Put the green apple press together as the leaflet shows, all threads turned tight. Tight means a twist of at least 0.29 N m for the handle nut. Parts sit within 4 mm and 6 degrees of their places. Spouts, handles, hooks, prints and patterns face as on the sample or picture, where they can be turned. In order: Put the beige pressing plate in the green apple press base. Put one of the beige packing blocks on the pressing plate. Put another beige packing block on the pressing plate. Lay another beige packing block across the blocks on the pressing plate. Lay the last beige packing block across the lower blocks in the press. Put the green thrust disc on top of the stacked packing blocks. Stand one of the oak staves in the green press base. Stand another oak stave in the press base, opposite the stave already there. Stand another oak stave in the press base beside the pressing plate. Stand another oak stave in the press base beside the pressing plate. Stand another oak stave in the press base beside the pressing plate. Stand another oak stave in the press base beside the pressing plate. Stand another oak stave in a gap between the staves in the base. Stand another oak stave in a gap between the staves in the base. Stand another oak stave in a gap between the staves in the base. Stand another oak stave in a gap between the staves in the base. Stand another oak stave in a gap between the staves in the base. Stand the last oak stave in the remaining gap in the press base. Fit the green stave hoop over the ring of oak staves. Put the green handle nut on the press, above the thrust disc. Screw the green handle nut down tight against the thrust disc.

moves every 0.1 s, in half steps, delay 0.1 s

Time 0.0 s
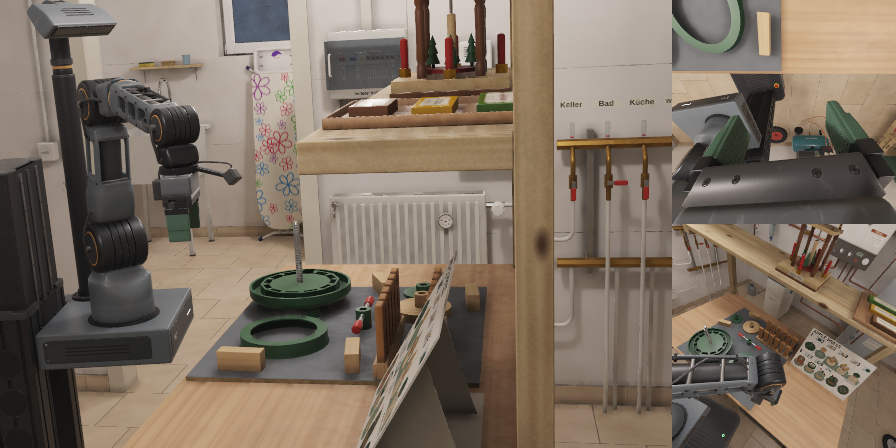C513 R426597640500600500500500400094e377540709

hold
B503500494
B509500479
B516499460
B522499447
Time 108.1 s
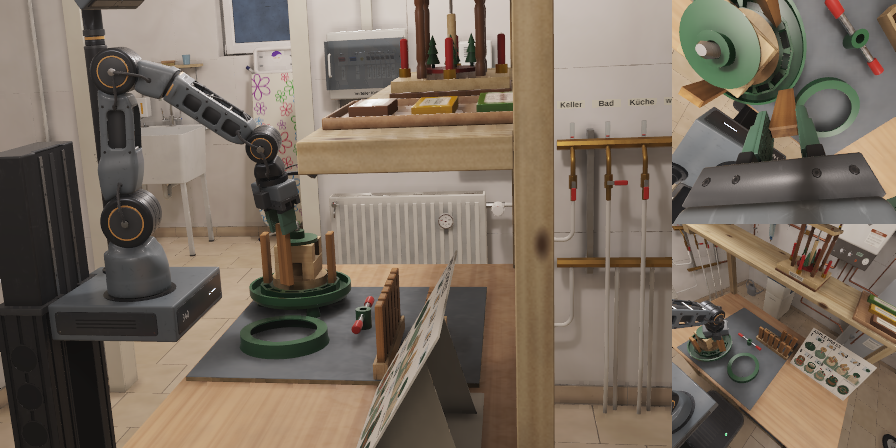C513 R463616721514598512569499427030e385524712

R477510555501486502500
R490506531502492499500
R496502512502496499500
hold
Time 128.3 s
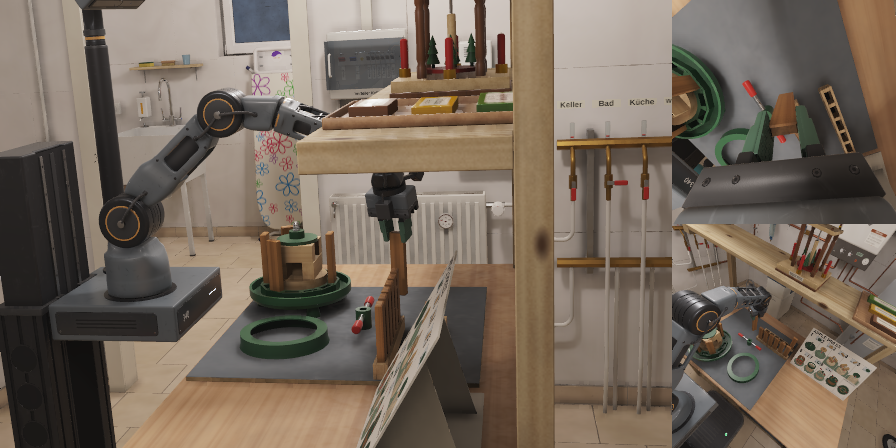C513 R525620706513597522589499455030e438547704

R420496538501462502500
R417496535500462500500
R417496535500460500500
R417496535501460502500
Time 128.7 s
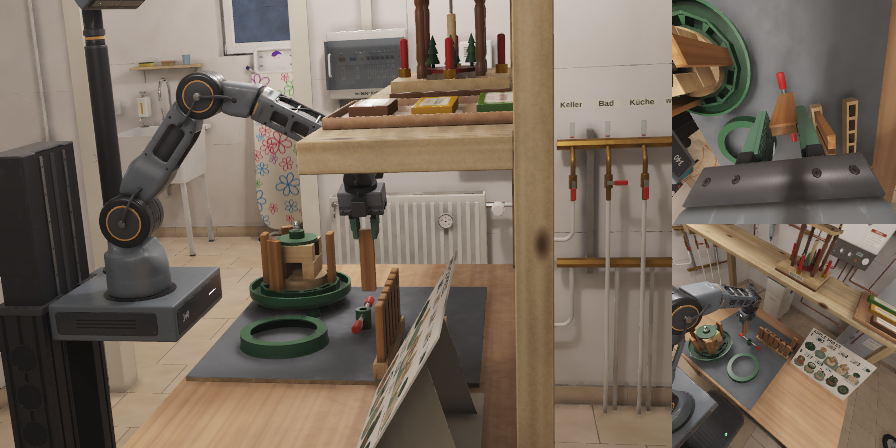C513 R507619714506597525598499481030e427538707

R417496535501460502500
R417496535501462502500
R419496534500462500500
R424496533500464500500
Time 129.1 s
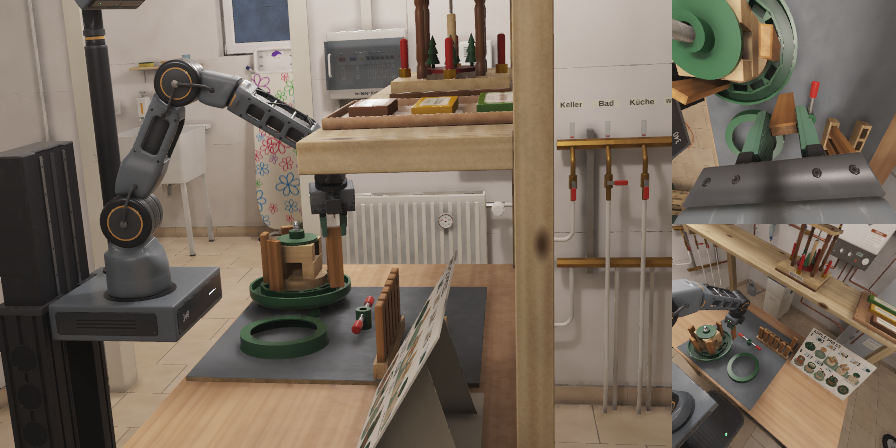C513 R492619720499597525600499507030e416531710

R441496527501472502500
R460498518499480503500
R481500507
R496500501500498500500
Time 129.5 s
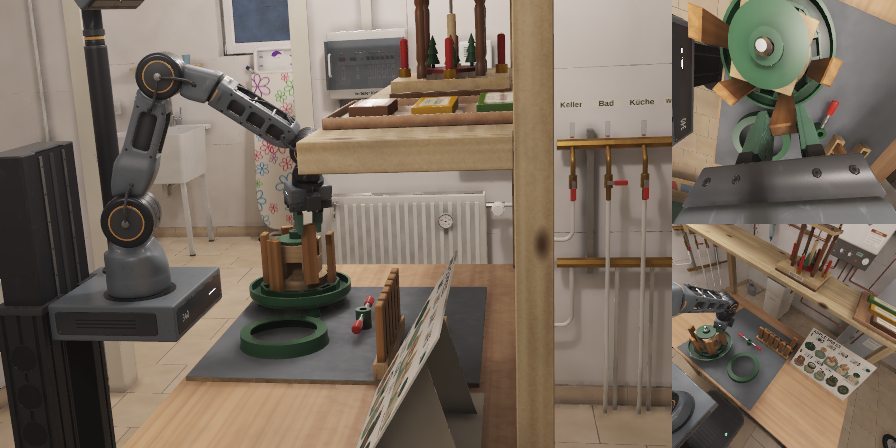C513 R476618727493597524595499532030e407528712

hold
hold
R501506502
R501514504
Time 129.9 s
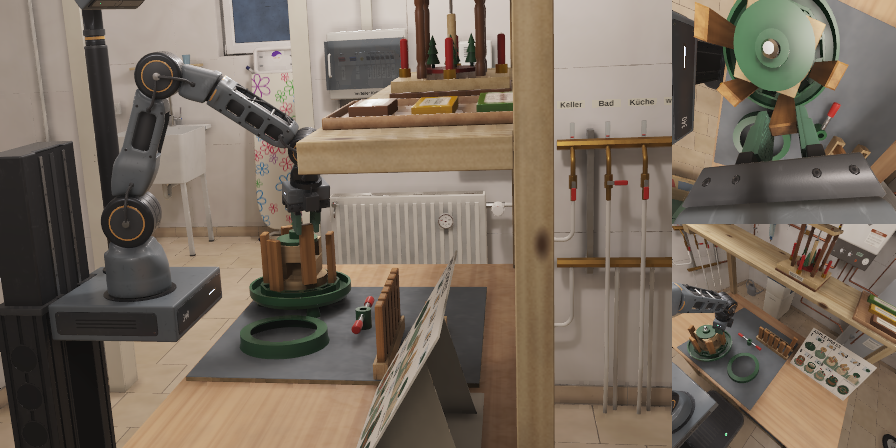C513 R476618727493597524595499533030e407528712

R501520504
R501520502
R500520500
R499520498
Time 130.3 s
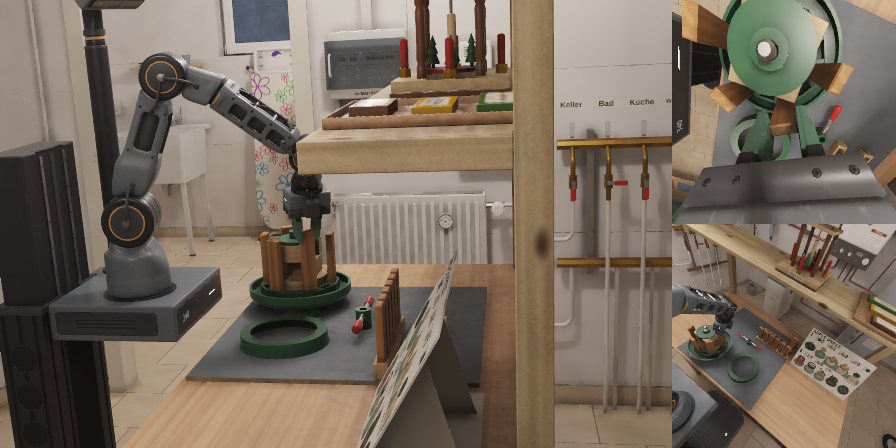C513 R476622728492597524595500532030e409529712

R500522500
R500522500
R500518500
R500514500
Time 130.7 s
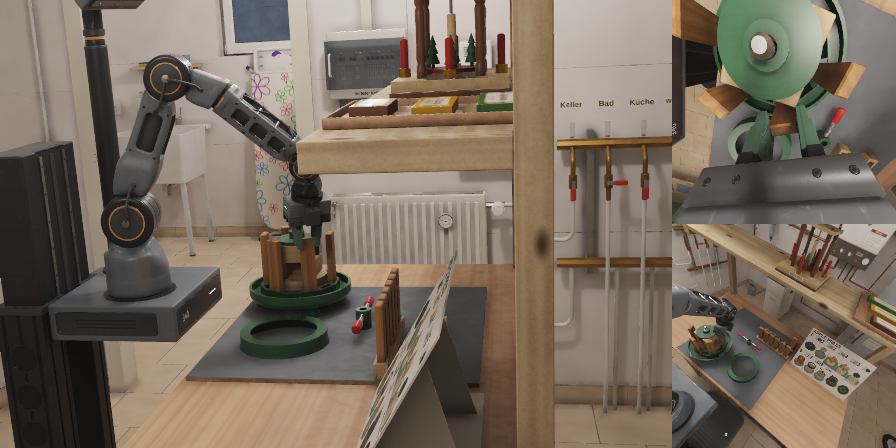C513 R476627728493597524595499532030e411529712

R500508500
hold
hold
R500508500500502500510
hold
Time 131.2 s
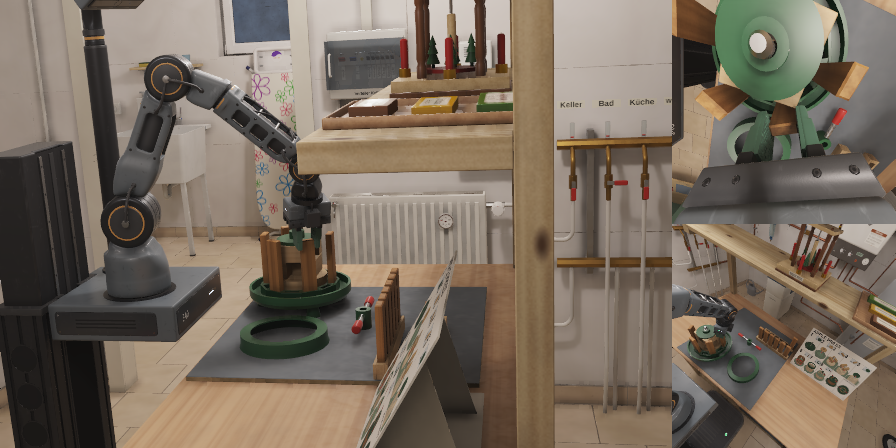C513 R476627727493597524595499532030e412530712

R501508502500500500500
hold
hold
hold
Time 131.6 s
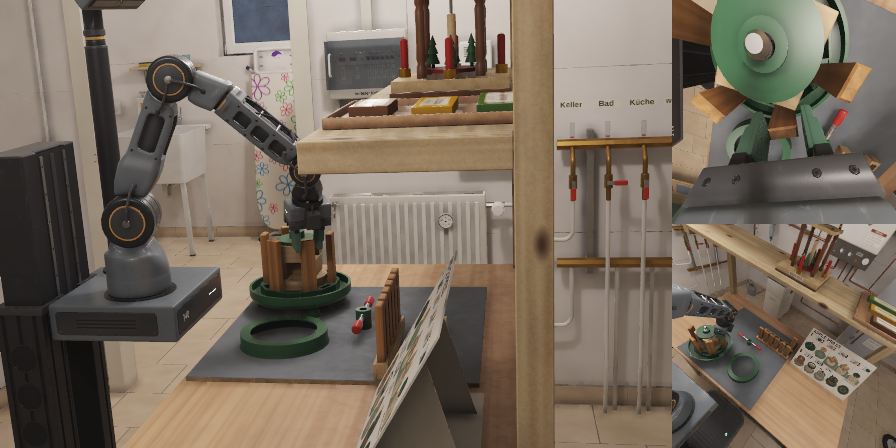C513 R476628728492597524595499532040e412530713

R499490498
R500476500
R502460499500504500500
R502448499500510500500
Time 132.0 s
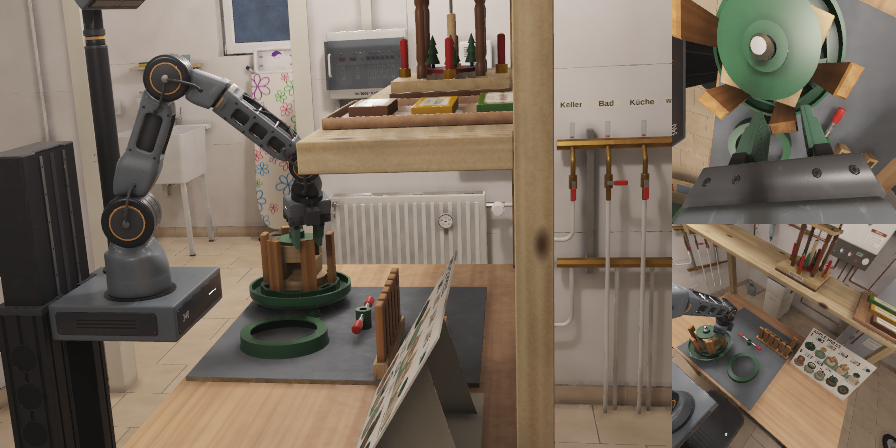C513 R476625728493597524595499532040e411529712

R502442495500520500500
R507438489502530499500
R513442483503536501494
R517450475503538501500
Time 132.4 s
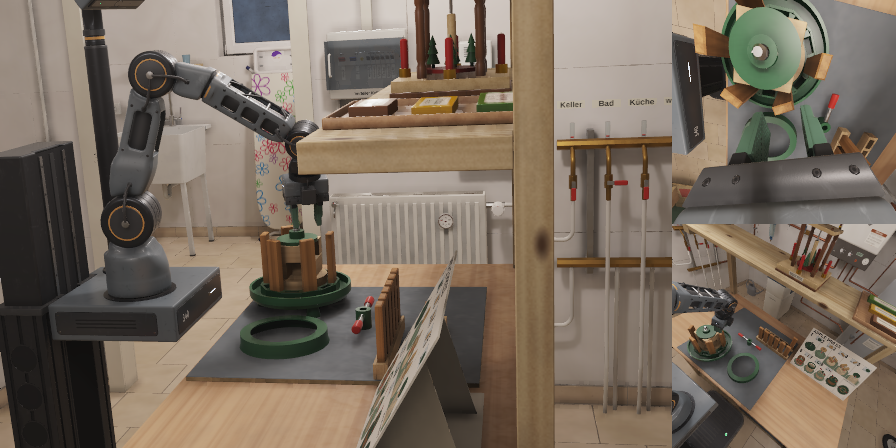C513 R477612726497597526599499515040e404527712

R522464467502538499500
R526476459502538499500
R532490451502536499500
R539502440500538500500
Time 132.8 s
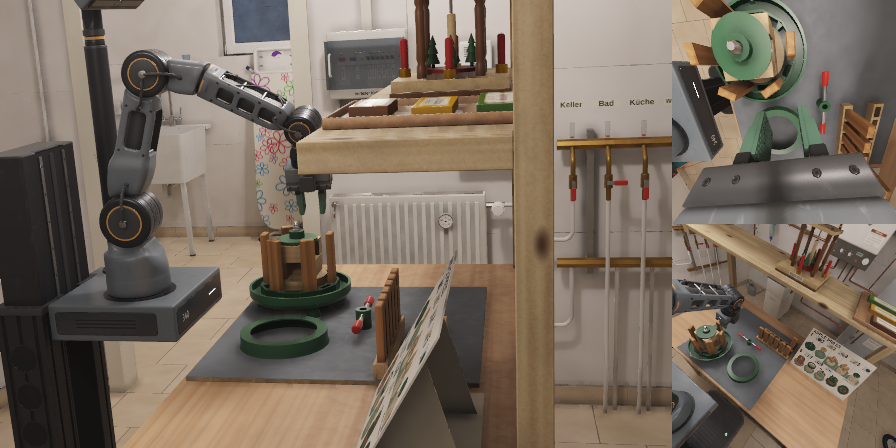C513 R482605719505596527599499487034e401526710

R541510435499538498500
R542516431501538497500
R543518428501538497500
R545520427502538499500
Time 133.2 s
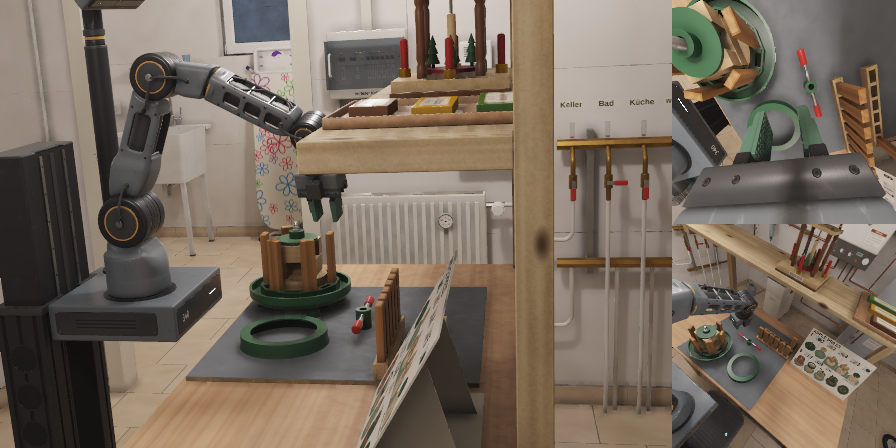C513 R491608705513596526591498460034e407528707

R545520427500538500500
R545520427499538498500
R544520425499538498500
R543520428501538497500
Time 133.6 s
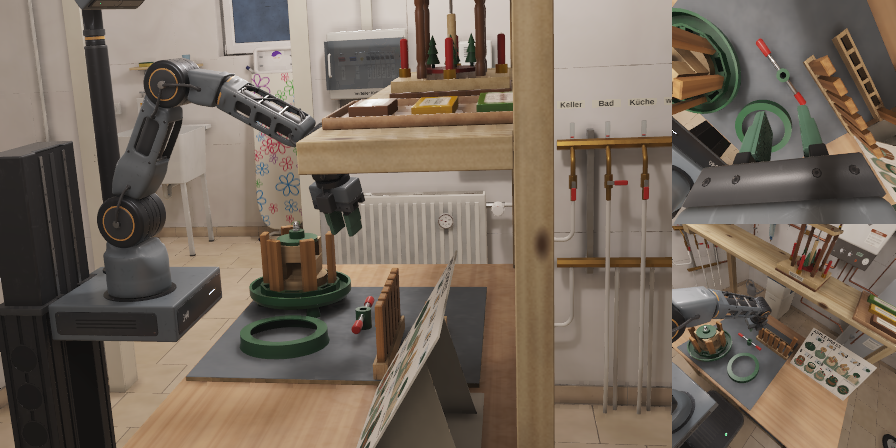C513 R501612689520596522577498436034e415532702

R543520428501538497500
R543518428499538498500
R544518425499538498500
R545518427501538497500
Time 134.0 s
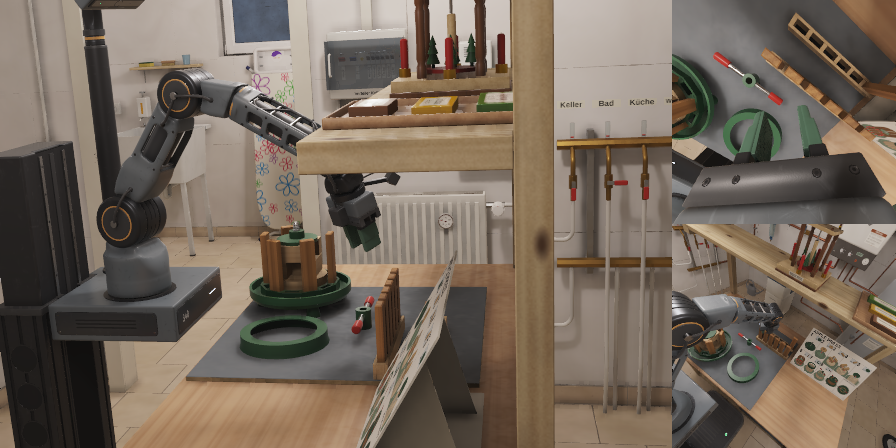C513 R510616674526595516556498417034e423537695

R542520426501538497500
R541520429499536498500
R543520428499538498500
R545520427501538497500
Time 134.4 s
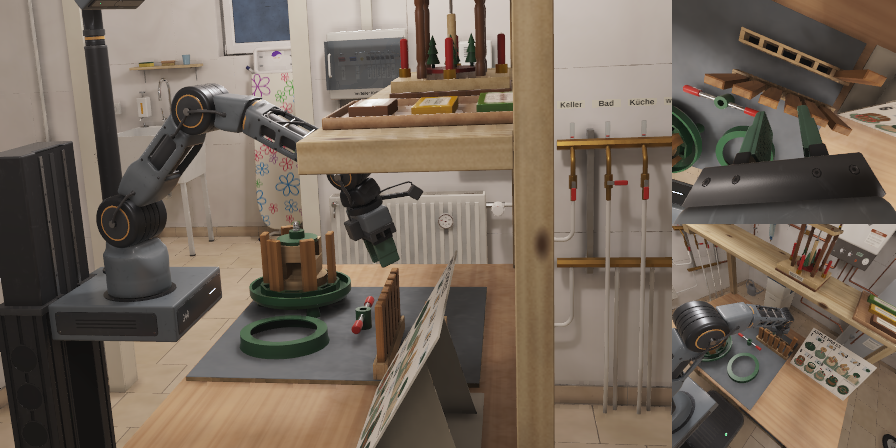C513 R520620658531595508531498405034e431545689

R542520426501538497500
R542518426501538497500
R542518426499538498500
R541518429500538500500
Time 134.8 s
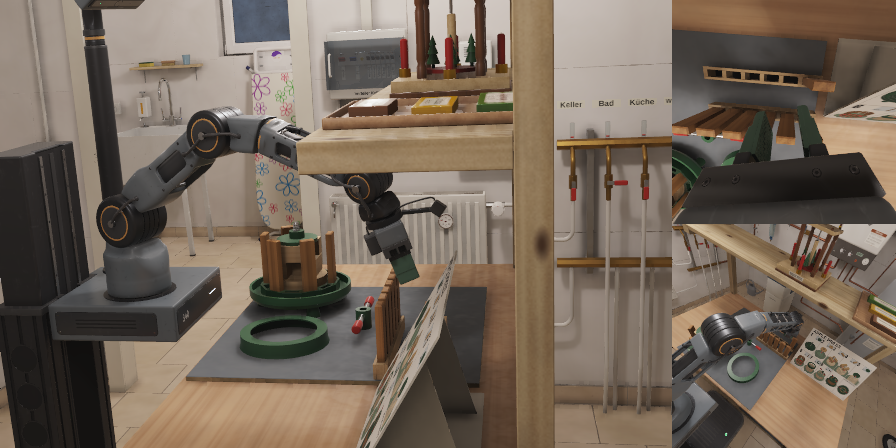C513 R529624642534594501503500400034e439556681

R537516441502532499500
R525512457499522498500
R514506474499514498500
hold
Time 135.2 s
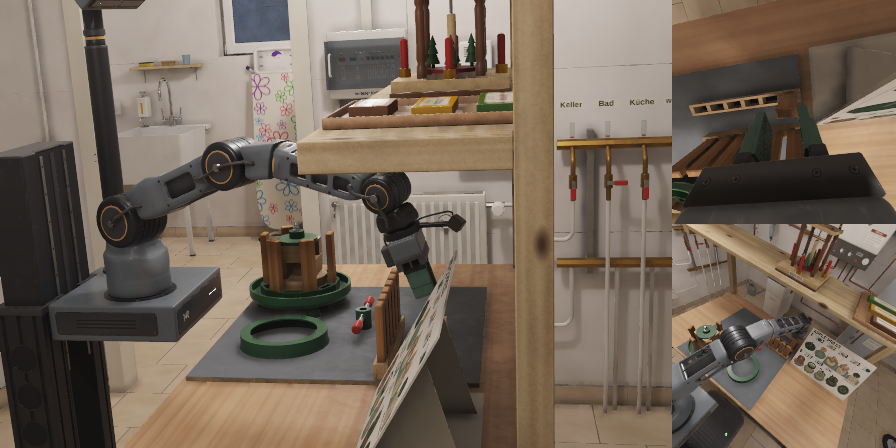C513 R536627631533594494482500402034e446571675

hold
hold
hold
hold
R504508501
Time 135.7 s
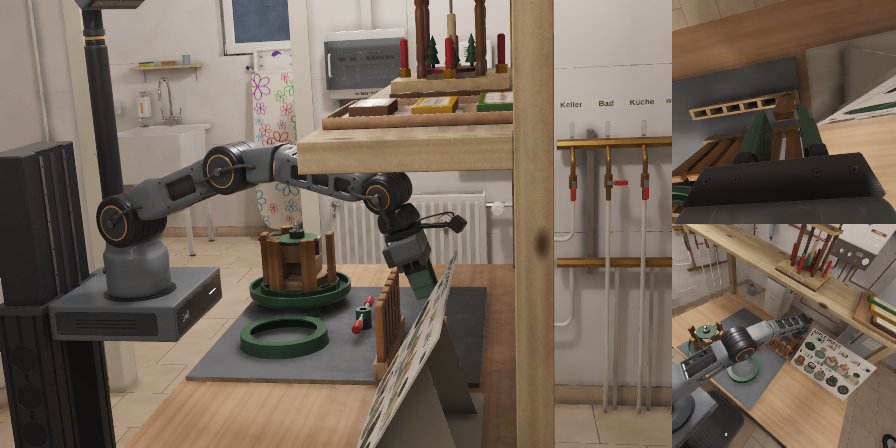C513 R536627630533594494480500402034e446573675

R505516502499498498500
R504522501
R500522500
R500524500
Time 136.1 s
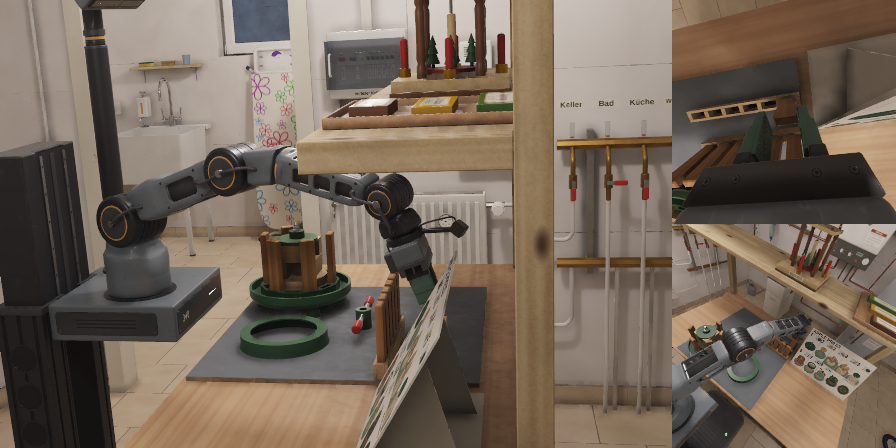C513 R537630630534594494481500402034e447574675

R500524500
R500522500
R500516500
R500508500
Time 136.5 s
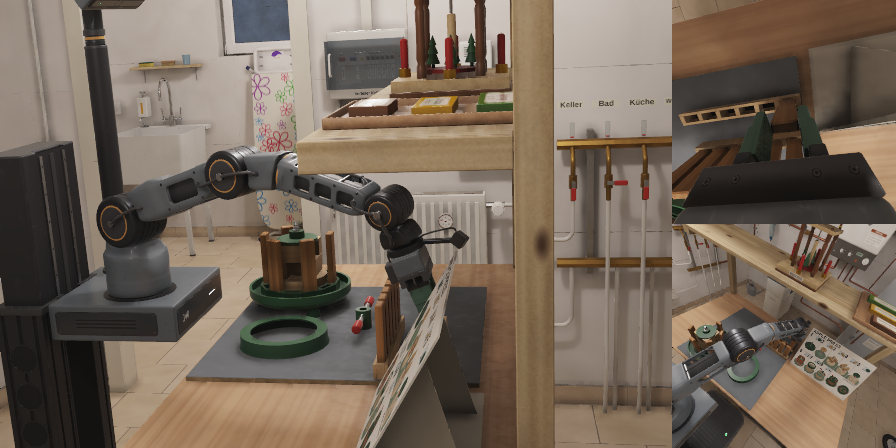C513 R537635630534594494481500402034e447575674

hold
R500500500
R500500500500500500486
hold
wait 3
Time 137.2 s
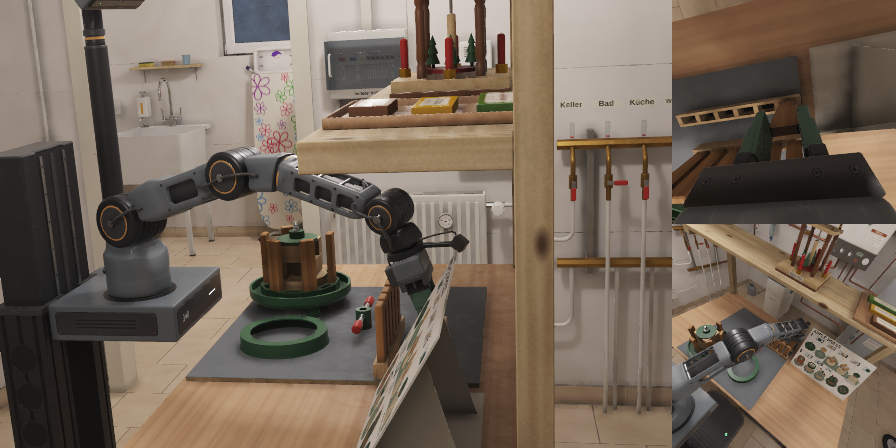C513 R537636630534594494481500402034e447576674

hold
hold
hold
R500490500
R500474500
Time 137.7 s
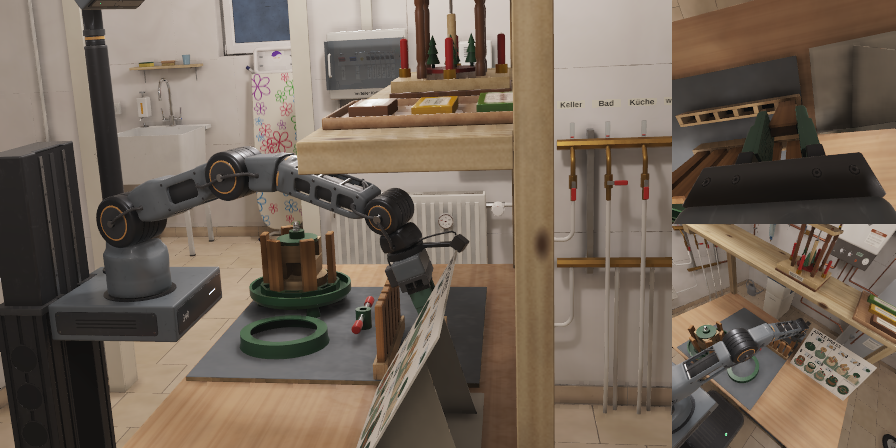C513 R537636630534594494481500402030e447576674

R500456500500502500500
R500444500500506500500
R499442511500514500500
R500448532500524500500
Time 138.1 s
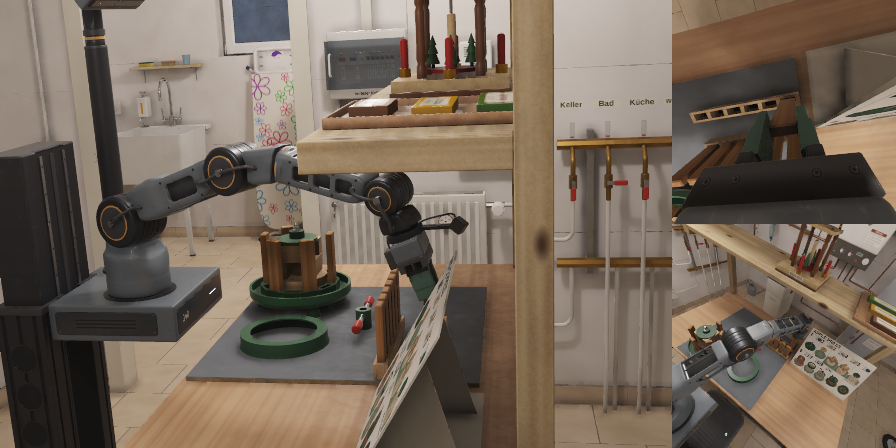C513 R537626631534594493478500402030e446573675

R503464556498532501500
R503484582498538501500
R504496596501538502500
R504498602501538502500
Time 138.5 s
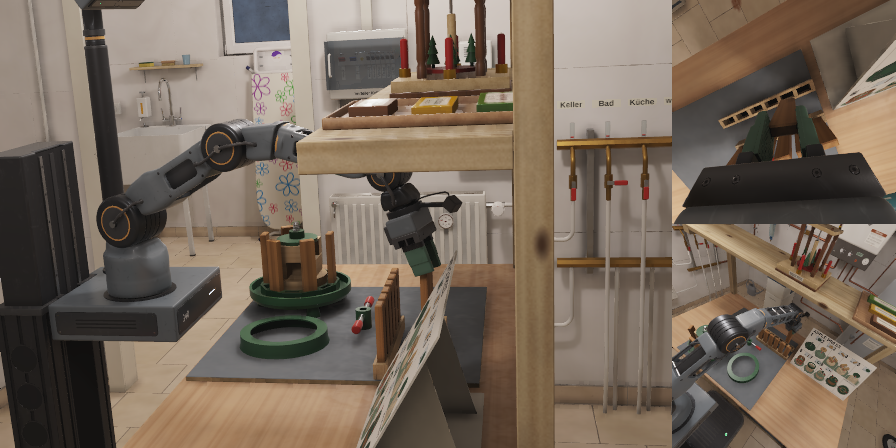C513 R537620644531594484455500411030e445563683

R504500602500540500500
R504500604500540500500
R503500605500540500500
R501500601500540500500
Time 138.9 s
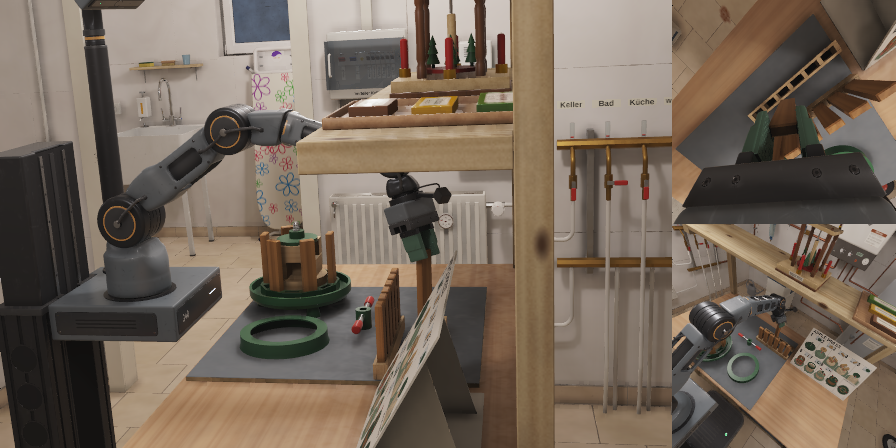C513 R538620666525594476431500427030e445556695

R499500600500538500500
R497498601502540499500
R490498601502540499500
R481498598500540500500
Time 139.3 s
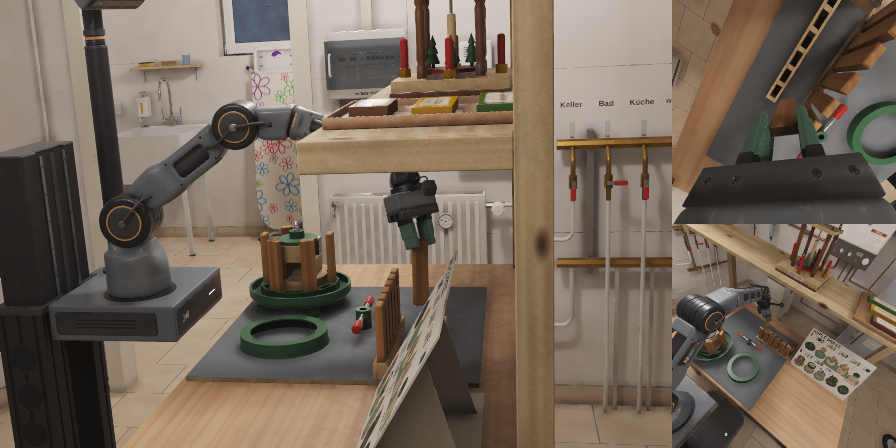C513 R537620688517594470413500450030e446555706

R471496595500540500500
R463494593501540502500
R456494592501538502500
R449492590500538500500
